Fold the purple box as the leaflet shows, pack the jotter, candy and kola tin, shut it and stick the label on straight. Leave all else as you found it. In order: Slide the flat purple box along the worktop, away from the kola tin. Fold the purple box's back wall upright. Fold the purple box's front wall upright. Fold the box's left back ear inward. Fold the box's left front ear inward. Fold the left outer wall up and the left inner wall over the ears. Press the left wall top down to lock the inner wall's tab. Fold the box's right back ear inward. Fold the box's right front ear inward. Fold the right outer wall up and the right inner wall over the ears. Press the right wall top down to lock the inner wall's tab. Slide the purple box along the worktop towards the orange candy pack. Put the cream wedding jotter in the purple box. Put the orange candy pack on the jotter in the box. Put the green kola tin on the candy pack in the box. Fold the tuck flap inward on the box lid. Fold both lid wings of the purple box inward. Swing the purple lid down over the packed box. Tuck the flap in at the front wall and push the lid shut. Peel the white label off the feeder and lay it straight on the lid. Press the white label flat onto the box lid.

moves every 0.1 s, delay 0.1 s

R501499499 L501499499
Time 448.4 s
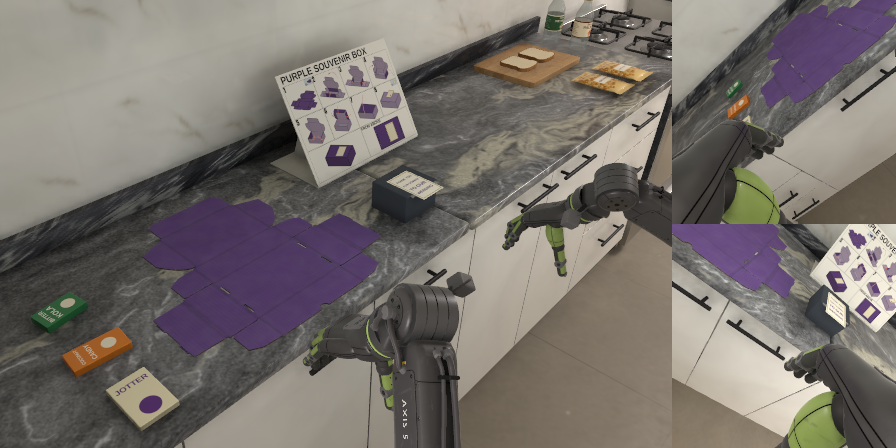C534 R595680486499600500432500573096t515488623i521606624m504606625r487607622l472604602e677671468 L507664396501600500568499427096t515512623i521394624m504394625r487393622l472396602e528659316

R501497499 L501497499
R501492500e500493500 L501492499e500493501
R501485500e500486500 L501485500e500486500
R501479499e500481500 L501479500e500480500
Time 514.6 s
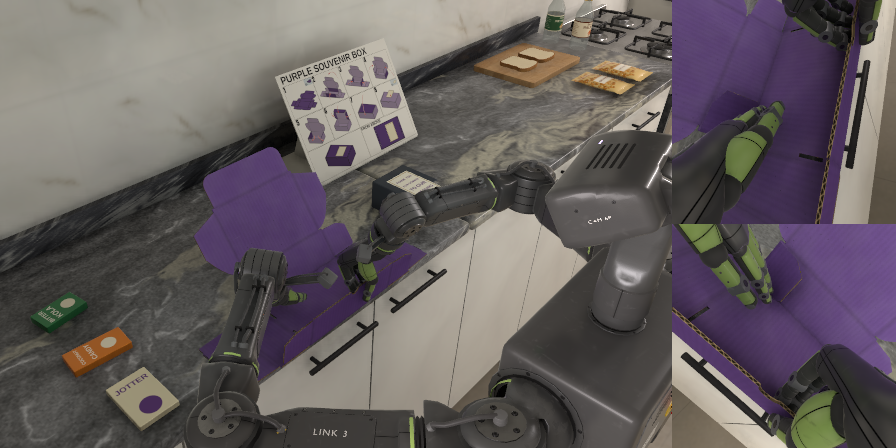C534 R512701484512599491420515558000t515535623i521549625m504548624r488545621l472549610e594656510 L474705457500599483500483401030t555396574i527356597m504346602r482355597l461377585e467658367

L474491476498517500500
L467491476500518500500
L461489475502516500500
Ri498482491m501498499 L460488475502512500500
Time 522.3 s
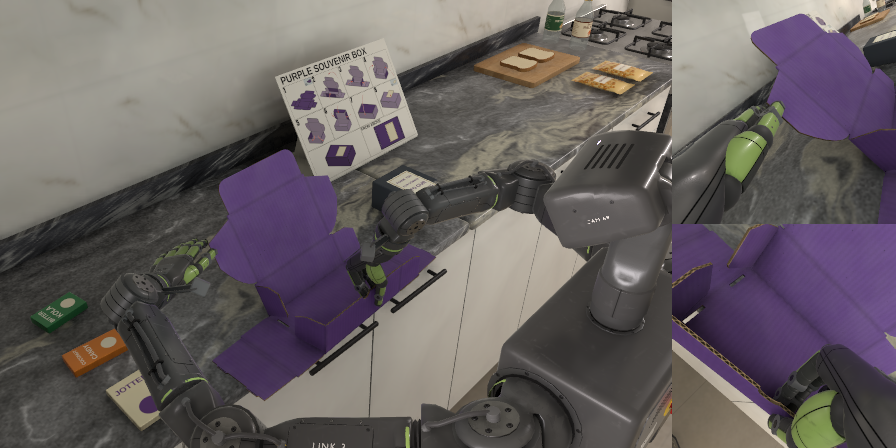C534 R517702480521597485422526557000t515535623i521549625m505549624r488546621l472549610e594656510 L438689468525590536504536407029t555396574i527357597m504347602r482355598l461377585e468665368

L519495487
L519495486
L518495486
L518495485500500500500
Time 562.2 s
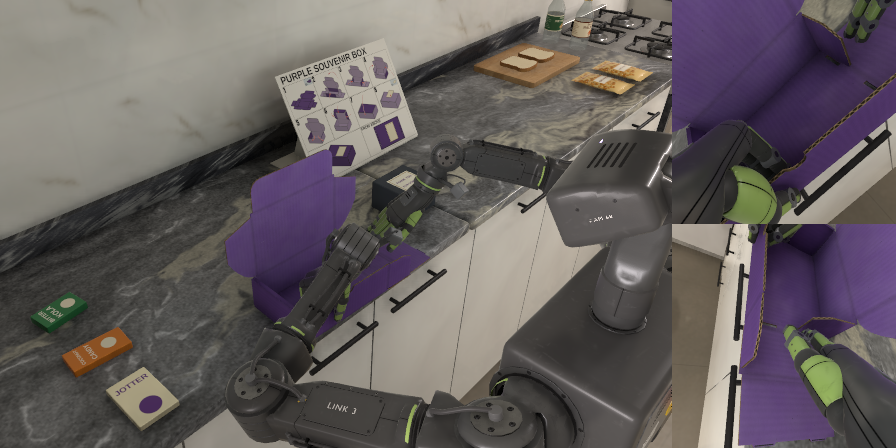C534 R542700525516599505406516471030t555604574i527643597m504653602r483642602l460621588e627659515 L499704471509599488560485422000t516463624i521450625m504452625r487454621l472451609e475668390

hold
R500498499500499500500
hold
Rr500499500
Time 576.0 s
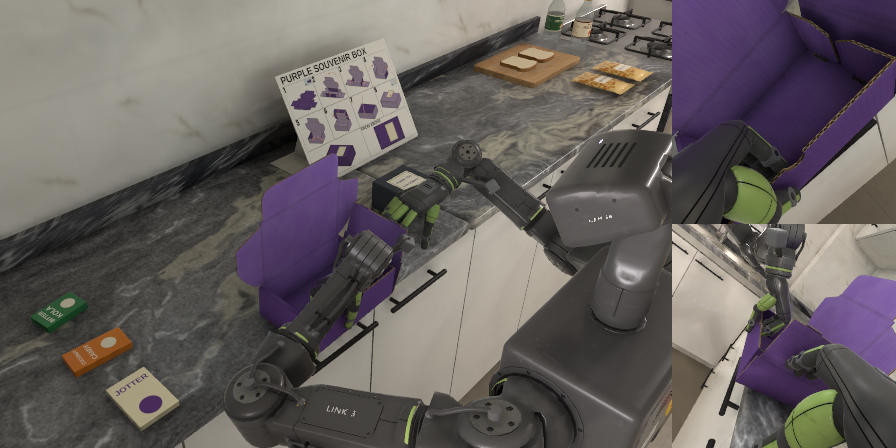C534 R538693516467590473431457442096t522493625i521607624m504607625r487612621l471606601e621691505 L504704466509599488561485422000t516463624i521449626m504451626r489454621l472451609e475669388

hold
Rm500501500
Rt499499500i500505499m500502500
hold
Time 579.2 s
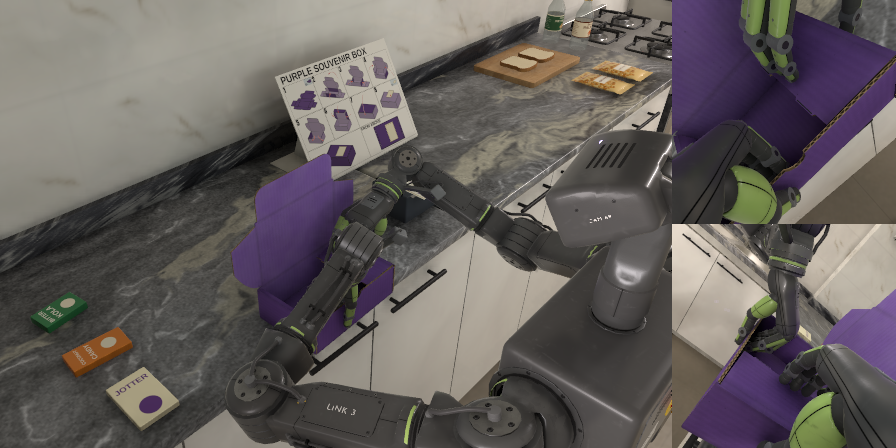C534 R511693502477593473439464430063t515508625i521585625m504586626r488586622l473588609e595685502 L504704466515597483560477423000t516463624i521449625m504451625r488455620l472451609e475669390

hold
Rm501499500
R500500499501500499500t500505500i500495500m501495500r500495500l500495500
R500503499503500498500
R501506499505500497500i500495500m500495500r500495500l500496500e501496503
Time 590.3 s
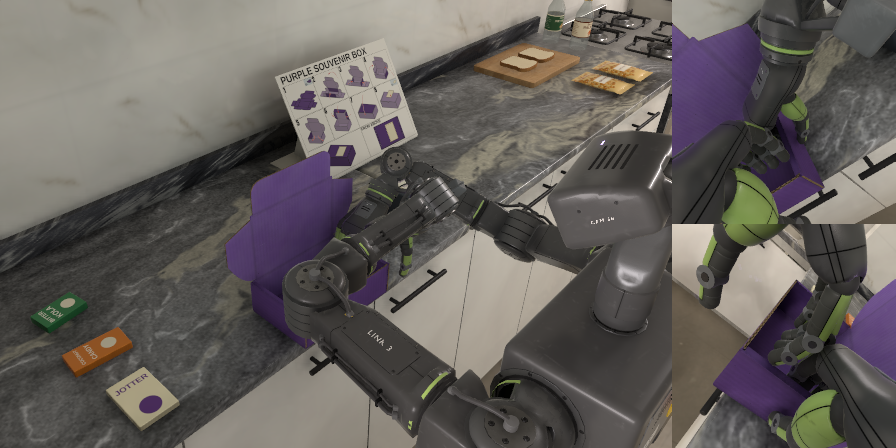C534 R513702507491599489434486426006t515537624i521558625m504558624r487558621l473557609e593681504 L526689491502600499572498431059t515491624i521417625m504416625r488415622l473413609e492645415

Rt500496500i500504500m500505500r500504500l500504500 Lm501496500
Rt500490500i500510500m500508500r500509500l500510500 L500515499i501495501
Rt500489500i500512500m500509501r500510501l501509500
R499498498502499501500i499511500l501508500
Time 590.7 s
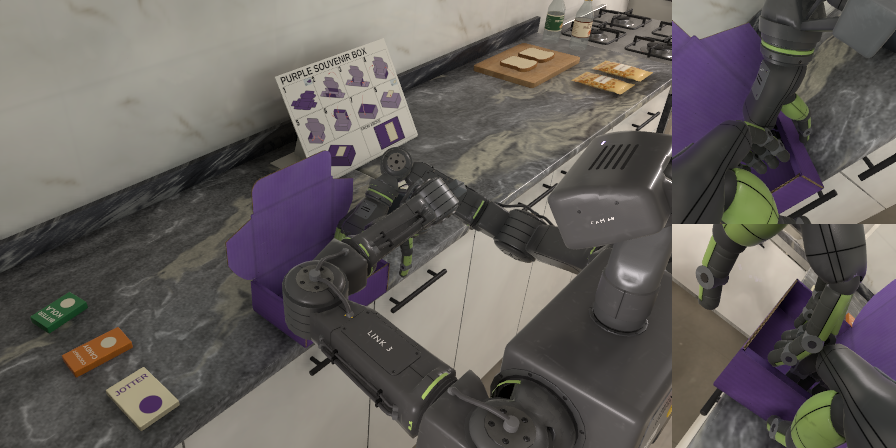C534 R513702507491599488434486426019t515530624i522565625m504564624r487564621l473564610e593681503 L526689491502600500573498431059t515491624i521417625m504416625r488415622l473413609e492646415

Ri499507500l500506500 Li501494501
Rt500499501i499504501
Rr500501500
Ri500500501
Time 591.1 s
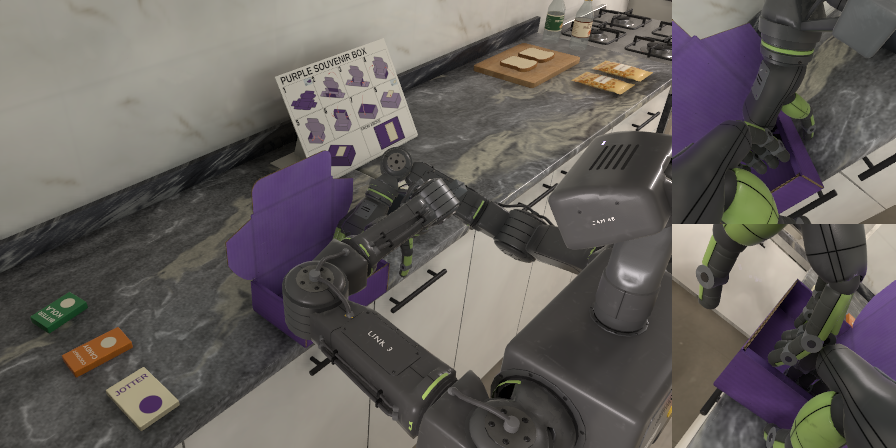C534 R513702507491599489435486426032t515524624i520575626m504569625r487569622l473572610e593681503 L526689491502600500573498431060t515491624i521417626m504416625r488415622l473413609e492646415

Ri500498500 Li501494500
Ri500497500 L499516499i501493500
hold
Ri501498500
Ri501498500
Ri501498499
Rt500506500i500493500m500496501r500495500l500495500 L499509498t500512500i500480499m502484499r500488500l500490498
Ri500494500 L498499495t501517500i500470496m502479499r500481500l499483494
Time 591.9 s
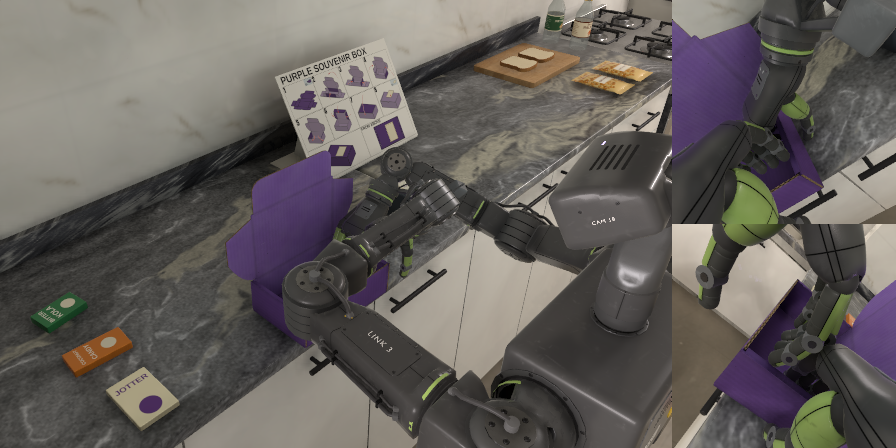C534 R513702507491599489435486426030t515524625i521570626m504569625r487570622l473572610e593681503 L526689491502600500572499431060t515491624i521416625m504415625r488415622l473413609e492646415

Rt500506500m500495500r500495500 L495489493t500517499i500470494m502475497
R500499498t500505500i500494500m500494500r500495500l500495500 L492479492t500511498i500488496m501475495r500491499l500492496e495486493
Rt500505500i500494500m500494500r500495500l500495500 L489476485i500502502m501477495r500495500
Rt500505500i500494500m500495500r500495500l500494500 L480479477500500500500i499503502l500499499
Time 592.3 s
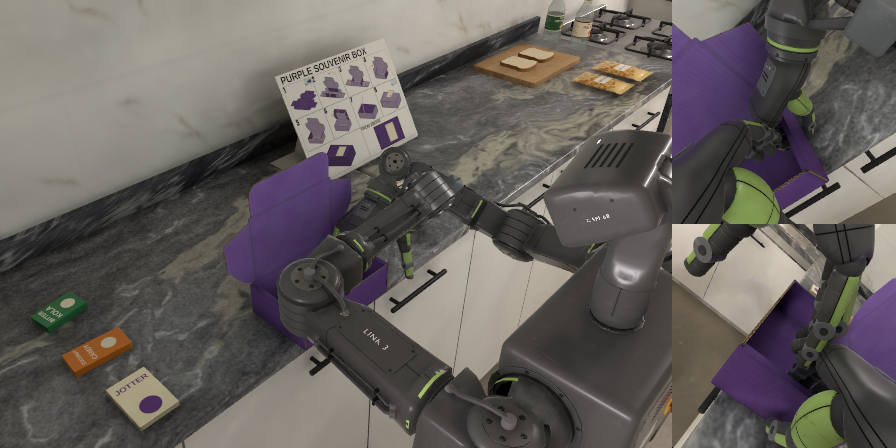C534 R512702508491599489435486426017t515531625i521564626m504563625r487564622l473566610e593681504 L524686488504600496572494431096t515510624i522390622m505393624r488397622l472397603e491643414

Rt500506500i500494500m500494500r500495500l500494500 L470486471i499502501m499505502r500498500
Rt500505500i500494500m500494500r500495500l500494500 L464493466501501501500m498513504
Rt500502499i500498499m500499499r500493500l500493500 L462498462i500502501m498513504
Rt500509496i499495497m500498498r500494500 L465500458m499507502e473503454
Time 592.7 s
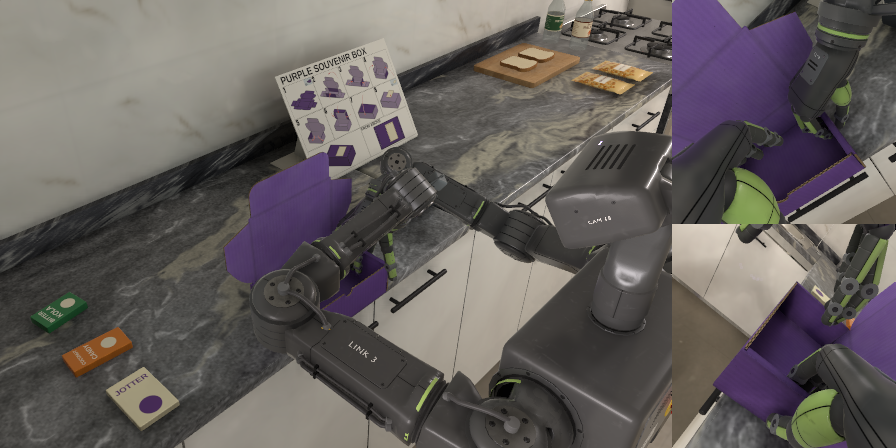C534 R513701507491599490435486425007t515535625i521558626m504557626r487558622l473560610e594681504 L515680479504600496572494431096t515512623i521393624m505383622r488393622l473398604e481641402

Rt501517493i499492496m500497497r500497499 L469502455500500501500e476503451
Rt502523491i499490496m500496498r501496498l500498499 L472503454501501501500e479507448
R501499499500499500500l500498499 L473504453501501501500m500501500e483509446
R501498499500497500500t501520492i499489496r501497499 L473503452e488507445
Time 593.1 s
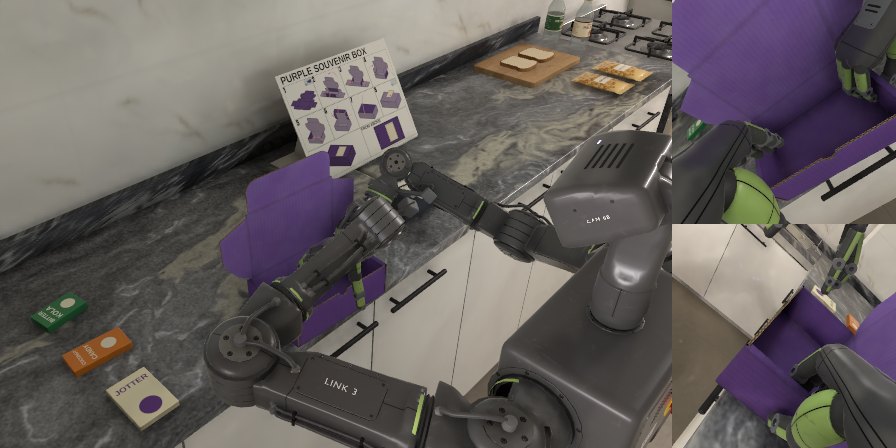C534 R512702507491599490435486425004t516537624i521557625m504556625r487554622l473554610e594681504 L499681459502600498571497430096t515512623i521395624m504393625r488393622l473399604e470644381

R500498499500496500500 L473504452500500501500e492507442
R500497499500496500500 L473504453e497506441
R501497499500497500500 L473504453500501501500
L473503453501501501500
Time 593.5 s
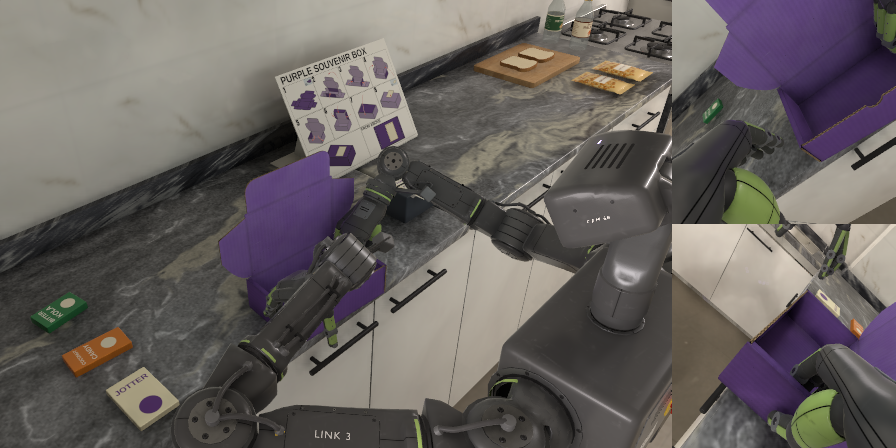C534 R512701507492599489439486422004t516538624i520558625m504556625r488553622l472553609e592680503 L487683439501600499571499429096t515512623i521395624m504394625r488393622l473399604e466646355

L480502463
L491500482
hold
Rt499518493i500487495r500498499
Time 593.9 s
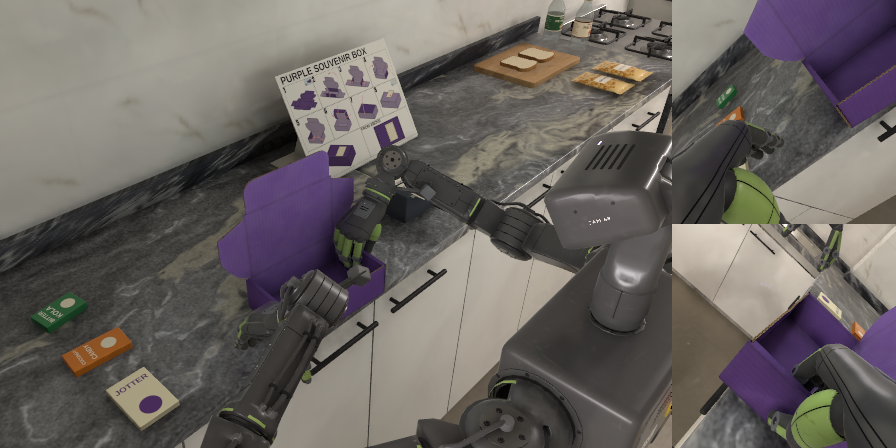C534 R512701507492599489440487421004t516538624i520558626m504556625r488553622l472553609e592680503 L478684424500600501570500429096t515512623i521395624m504394625r488393622l473399604e469649335

hold
hold
hold
R502499499 L502499500
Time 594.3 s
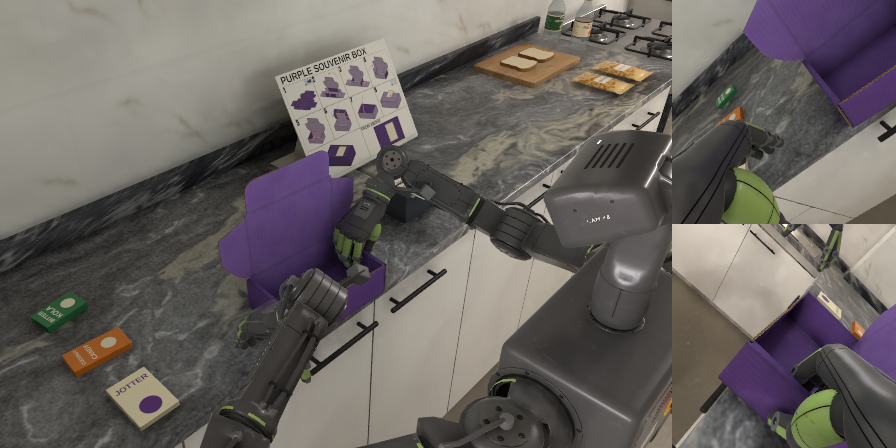C534 R512701507492599489440486421004t516538624i521558626m504556625r488553622l472553609e592680503 L478684425500600500570500429096t515512623i521395624m504394625r488393622l473399604e469649335

hold
R502499500
hold
hold
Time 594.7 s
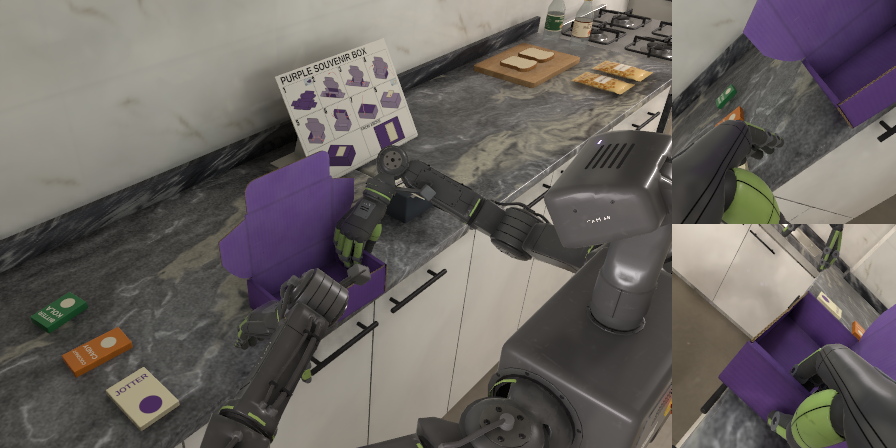C534 R512701507492599489440486421004t516538624i521558626m504556625r488553622l472553609e592680503 L478684425500600500570500429096t515512623i521395624m504394625r488393622l473399604e469649336

hold
B506503500
B516507500
R498500501500499500500 B527512500
R496501501 B536516500
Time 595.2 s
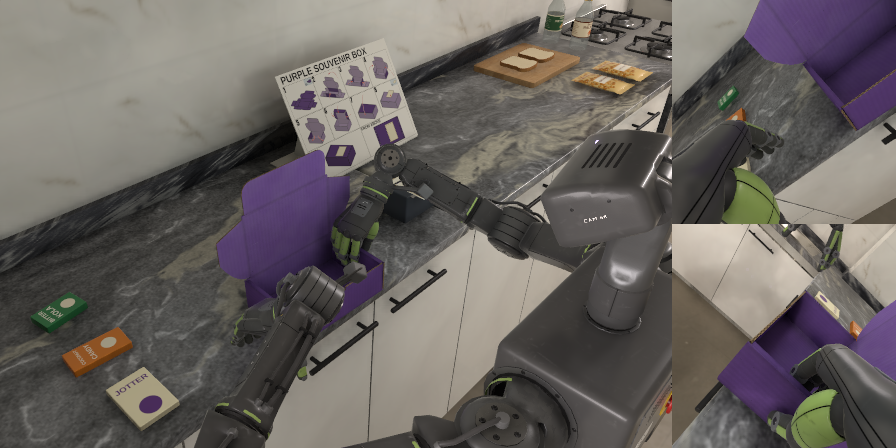C534 R509700508491599490440486421004t516537624i521557625m504556625r488553622l472553609e589680504 L475683426500600500570500429096t515512623i521395624m504394625r488393622l473399604e466649337

B544520500
B550522500
Rt498519493 B553524500
B553524500
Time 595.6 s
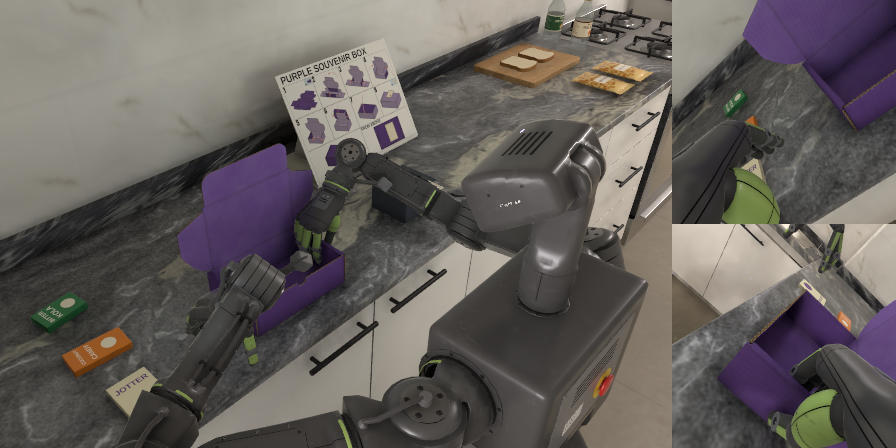C534 R488701516492599489441486421004t516537624i521557625m504556625r488553622l472553609e570679511 L454684434500600500570500429096t515512623i521395624m504394625r488393622l473399604e448649344

B550522500
B545520500
B538517500
B530513500
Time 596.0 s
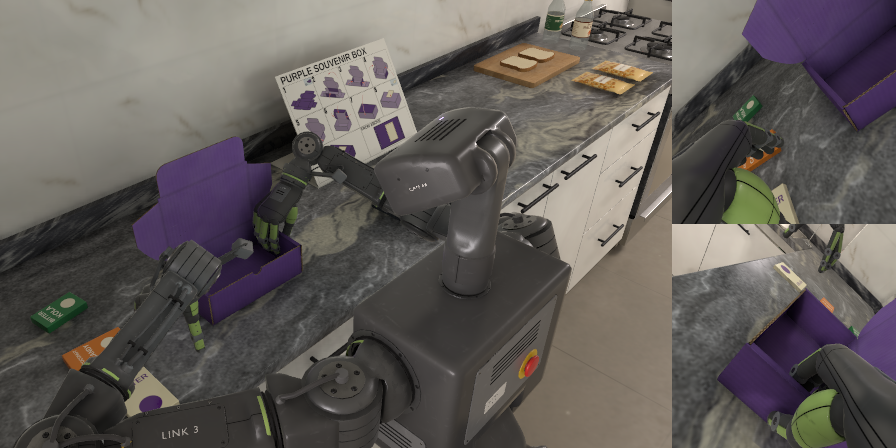C534 R466701524492599489440487421004t516537624i521557625m504556625r488553622l472553609e548680519 L432684442500600500570500429096t515512623i521395624m504394625r488393622l473399604e426649351

B519508500
B508504500
hold
hold
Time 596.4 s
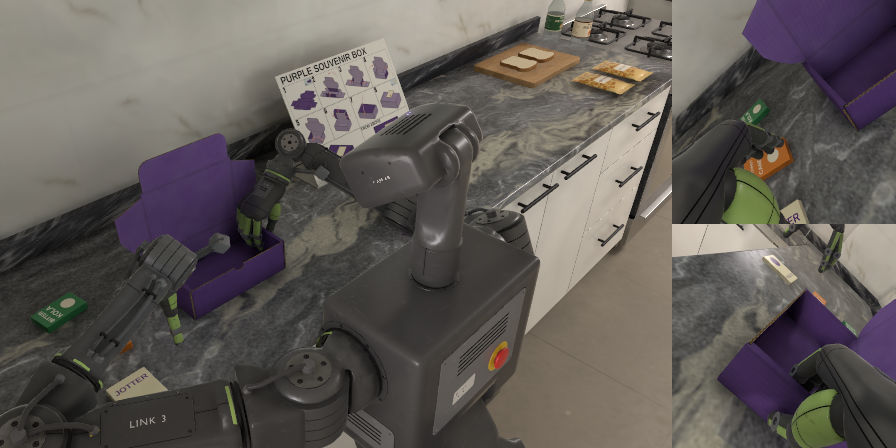C534 R459701526492599489441487421004t516537624i521557625m504556625r488553622l472553609e540680523 L425684444500600500570500429096t515512623i521395624m504394625r488393622l473399604e417649355

hold
hold
hold
hold
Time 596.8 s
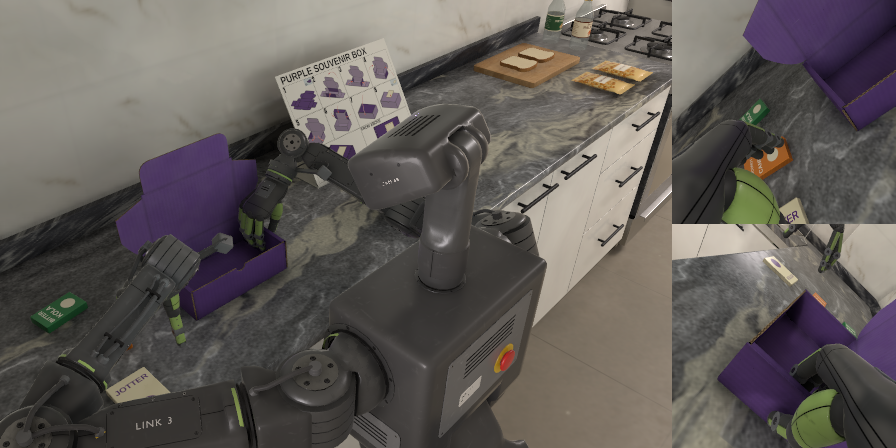C534 R460701526492599489440486421004t516537624i521557625m504556625r488553622l472553609e539680523 L425684444500600500570500429096t515512623i521395624m504394625r488393622l473399604e417649355

hold
hold
Rt498518493m501497500l501499500
Rt498514495i500491497m501498500r500498499
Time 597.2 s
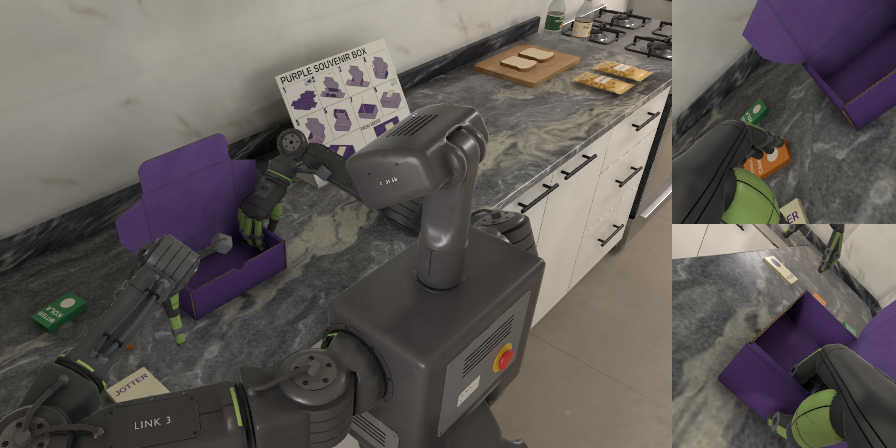C534 R460701526492599489440487421004t516537624i521558625m504556625r488553622l472553609e539680523 L425684444500600500570500429096t515512623i521395624m504394625r488393622l473399604e417649355

Rt499505499i500497499m500499500r500499500
Rt500499500i500501500m499501499r500501500l500501500
Rt500497500i500503500m499503499r500503500l499504500
Rt500496500i500505500m500506500r500506500l500503500
Rt499484499i500515499m500512500r500517500l499518500
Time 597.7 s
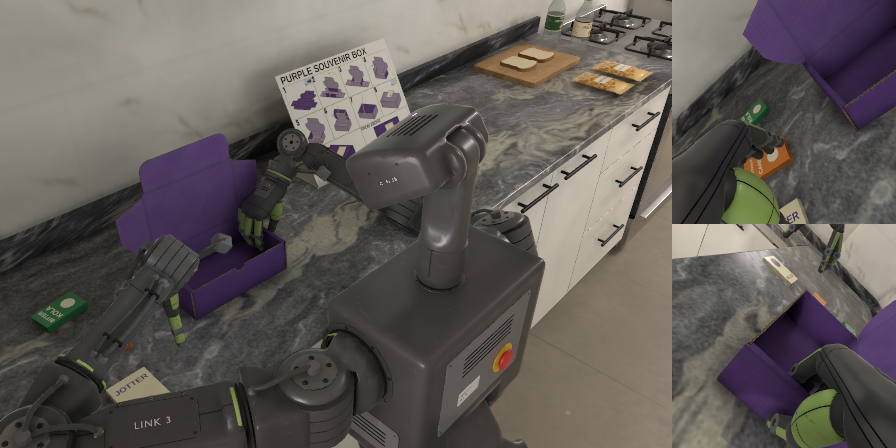C534 R460701526492599489440486421008t516535625i521559626m503557625r487555622l473554609e539680523 L425684444500600500570500429096t515512623i521395624m504394625r488393622l473399604e417649355

Rt499486499i500513499m500513500r500515500l500515500
Rt499490500i500508500m500510500r500511500l500511500
Rt500498500r500505500l501507500
hold
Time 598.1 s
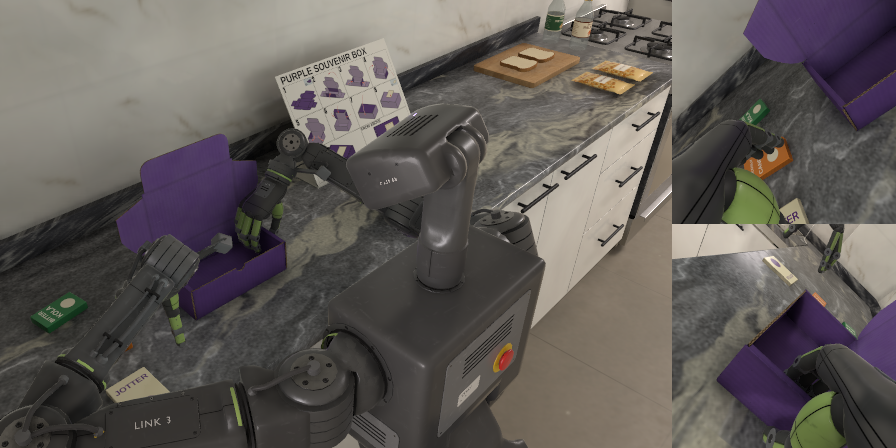C534 R460701526492599489440486421036t515521624i521573625m503571625r487571622l472570609e539680523 L425684444500600500570500429096t515512623i521395624m504394625r488393622l473399604e417649355

Rl500504500
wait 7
R501499500
hold
R501499500
hold
hold
R501497500 L501497500
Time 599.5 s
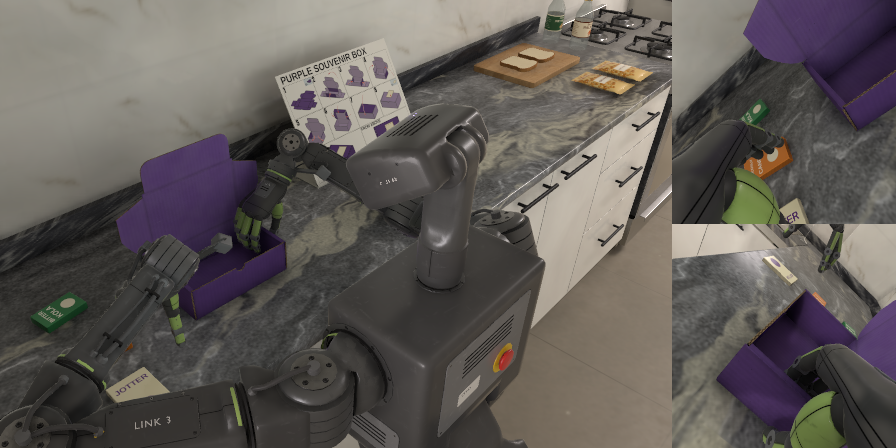C534 R460701526492599489440486421036t515522624i521573625m504572625r487573622l472575609e539680523 L425684444500600500570500429096t515512623i521395624m504394625r488393622l473399604e417649355

R501491500e499491500 L501491500e500492501
R501482500e499483500 L501482500e500483501
R501475500e498478500 L502475500e500479501
R502476499e498479500 L502476499e500480501
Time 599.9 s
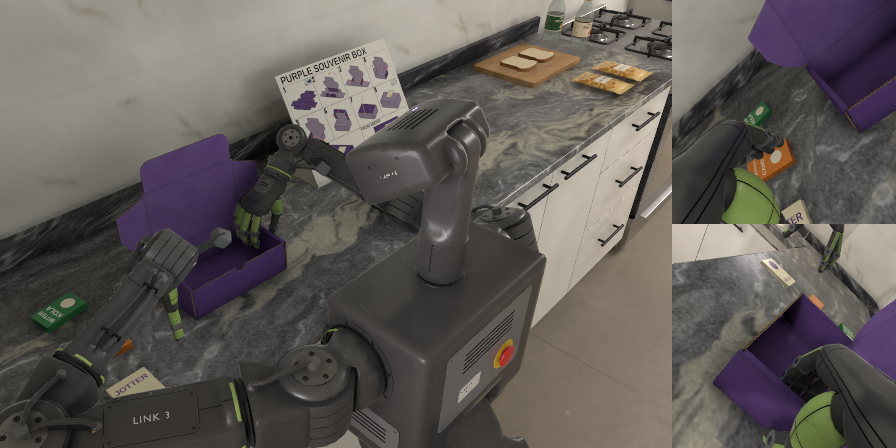C534 R460697526492599489440486421036t515522624i521573625m504572625r487573622l472575609e539676523 L425680444500600500570500429096t515512623i521395624m504394625r488393622l473399604e417645355

R502478499e499479500 L501478499e500480501
R502479500e499479500 L501479500e500480501
R501480500e499479500 L501479500e500480501
R501481500e499480499 L502481500e500481501
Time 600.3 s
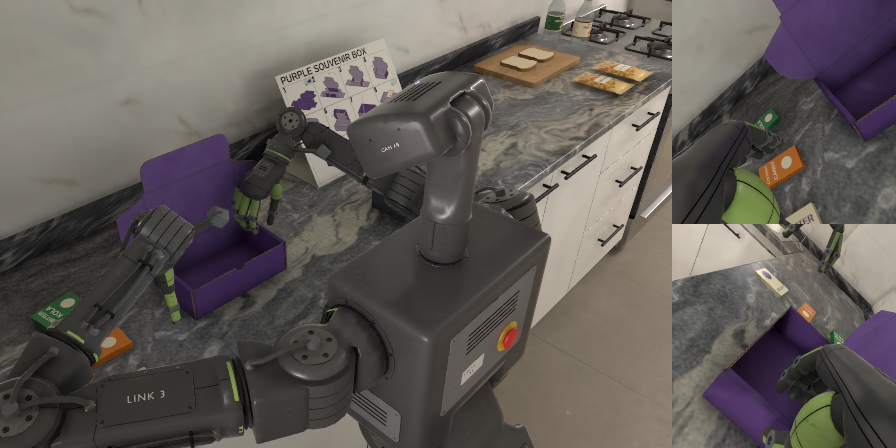C534 R460688526492599489440486421036t515522624i521573625m504572625r487573622l472575609e539667523 L425670444500600500570500429096t515512623i521395624m504394625r488393622l473399604e417636355

R501486499e500483499 L501486499e500484500
Le500493500
hold
L502499500
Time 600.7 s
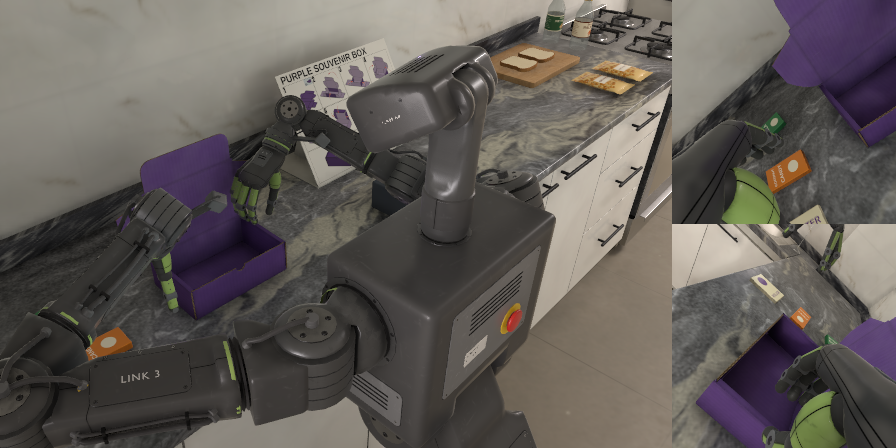C534 R460682526492599489440486421036t515522624i521573625m504572625r487573622l472575609e539660523 L425665444500600500570500429096t515512623i521395624m504394625r488393622l473399604e417630355

R502498500
hold
R506497501500501500500t500491500i500508500m500508500r500508500l500509500 L501500498500503500500
R518492504500506499500t500479500i500520500m501517501r500518500l501516499 L499506494500511500500
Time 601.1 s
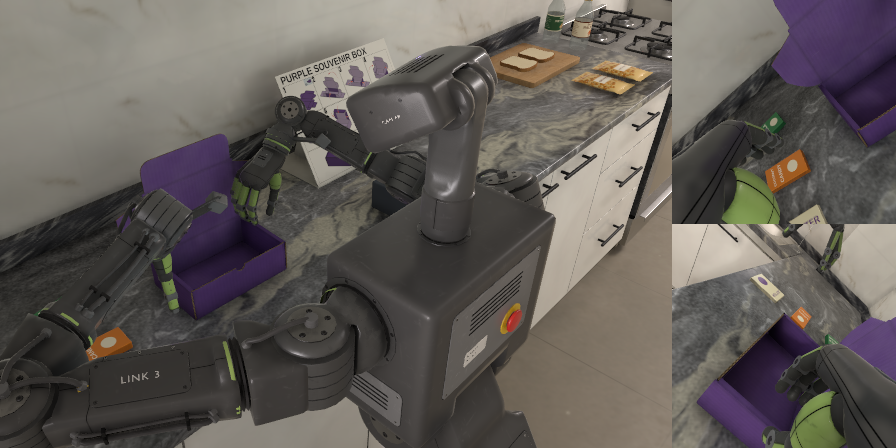C534 R460682526492599489440486421036t515522624i521573625m504572625r487573622l472575609e539661523 L425665444500600500570500429096t515512623i521395624m504394625r488393622l473399604e417630355

R528489505500512499500t500472500i500530499m501526501r501524502l500523495 L499512490500519500500
R530490502500519499500t500477499i500525498m500522500r500524500l500517494 L499514488500523500500
R526494497500524498500t500485498m500517499r500516499l500511495 L499514487500523501500
R523496495500527497500r500509498l500506497 L498514488500522501500
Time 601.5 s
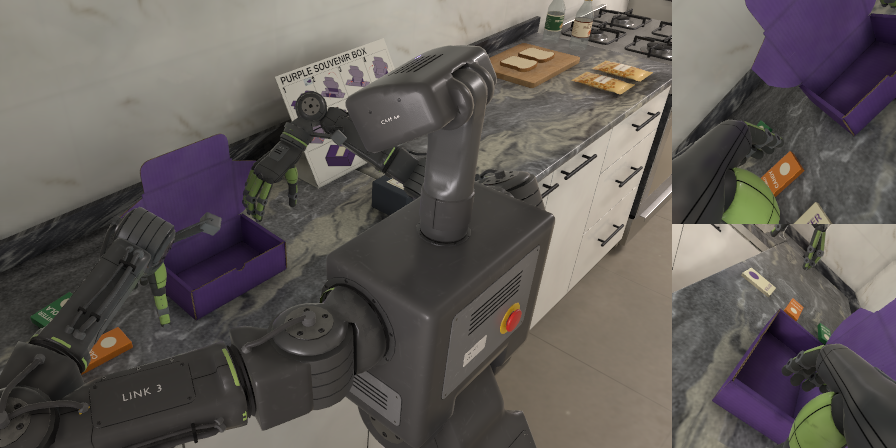C534 R469679528491599491428488432090t515494624i521602625m504597626r488598624l472597606e551664525 L425670441500600500551500414096t515512623i521395624m504394625r488393622l473399604e420633345

R521497494499527497500l500502499 L497514489500523500500
R521498494499527498500l500501499 L497514489500523500500
R521498494500528498500l500502499 L497515488500523500500
R522497494500528497500l500501500 L498514488500523500500
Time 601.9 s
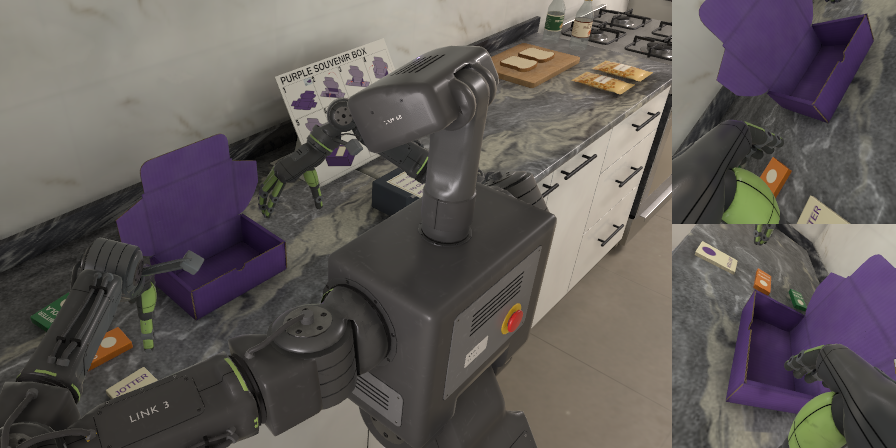C534 R478678526492600495406491466096t515488623i521606624m504606625r488607622l472602603e568668526 L423676436500600500520500402096t515512623i521395624m504394625r488393622l473399604e425634336

R522497493500527497500 L498514488500523500500
R521497494500527498500l499500500 L498514488500523500500
R521497494500528498500l500501500 L497514488500523500500
R521498494499528497500 L497514488500523501500
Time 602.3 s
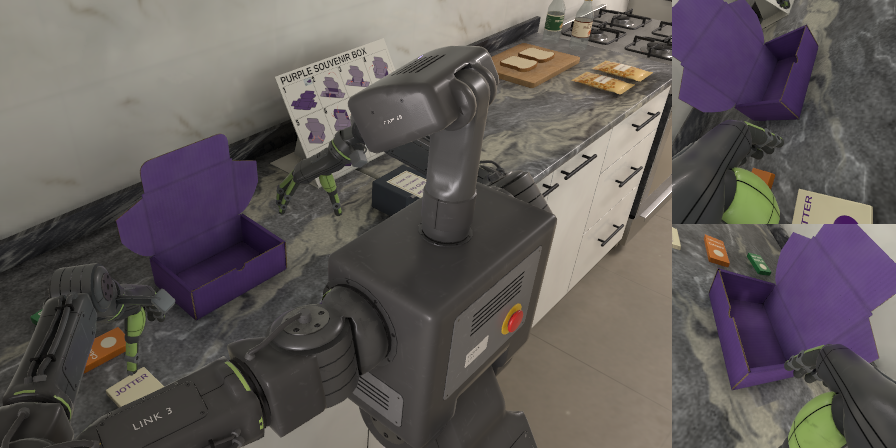C534 R487677524494600498400494506096t515488623i521606624m504606625r488607622l472604603e580668525 L422683431500600500486500401096t515512623i521395624m504394625r488393622l473399604e427635333

R521498494499528497500 L498515488500523501500
R521498494500528497500 L498515488500523500500
R521497494500528497500 L498514489500523500500
R521497495500527497500 L498514489500523501500e494503510
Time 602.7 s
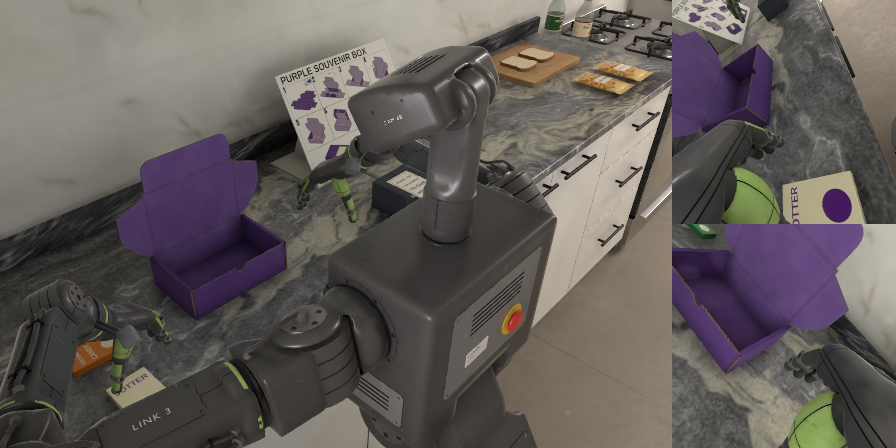C534 R496677521496600500412497546096t515488623i521606624m504606625r488607622l472604602e584667525 L421690426500600500454500411096t515512623i521395624m504394625r488393622l473399604e426637334

R518497495500524497500 L499512490499520501500e495501508
R511498497500514498500 L499506494499512500500
L501501498500504500500
Re498497501
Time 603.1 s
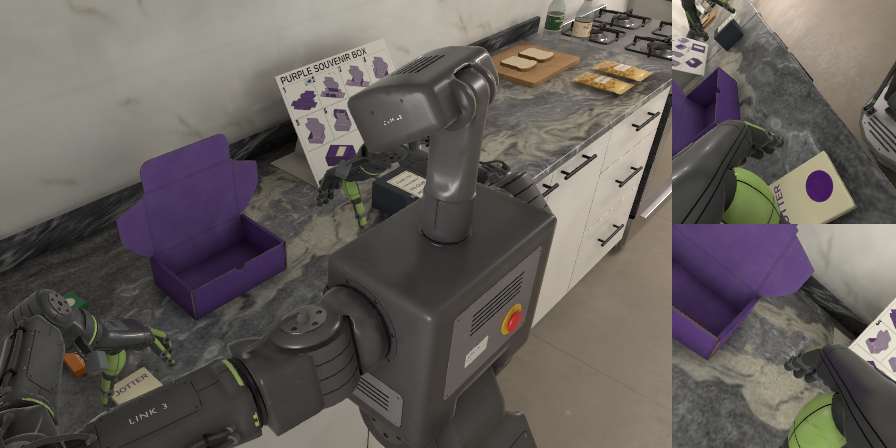C534 R503676519499600501431499573096t515488623i521606624m504606625r488607622l472604602e582667525 L420694422500600500432500427096t515512623i521395624m504394625r488393622l473399604e424638337

hold
hold
hold
hold
hold
